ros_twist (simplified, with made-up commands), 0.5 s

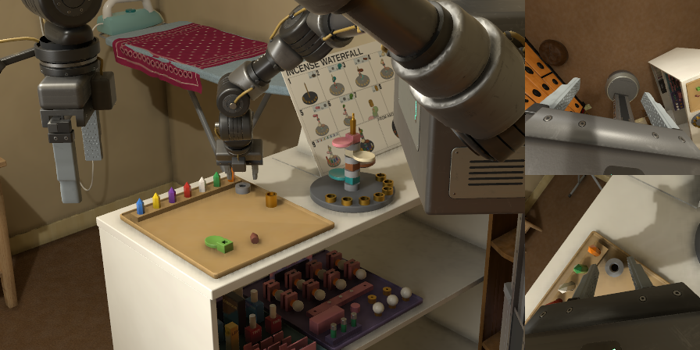R 425 -752 837, -1 -55 -83, -100 2 0, 52. L 547 285 1301, 0 0 -100, 0 -100 0, 110. Camera 310 1188 1688, 3 -91 -40, -100 -2 -3

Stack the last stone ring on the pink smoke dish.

right_twist: {linear: {x: 0.002, y: 0.000, z: -0.053}, angular: {x: -0.01, y: -0.01, z: -0.02}}
right_gripper: {position: 0.012}
left_twist: {linear: {x: 0.000, y: 0.000, z: 0.000}, angular: {x: 0.00, y: 0.00, z: 0.00}}
left_gripper: {position: 0.110}
